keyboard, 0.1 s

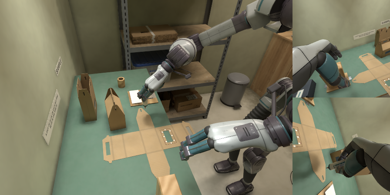R -2 556 709, -42 88 21, -62 -11 -78, 14, tips 21 40 153, 30 76 154, 6 73 155. L 158 416 296, -27 92 28, 95 21 24, 90, tips 21 -3 153, 30 -113 155, 6 -113 154. Base. Camera 697, 0 62 78, 100 0 0

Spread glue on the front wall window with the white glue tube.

R> a11 r3 w18 e2 x14 L> x1
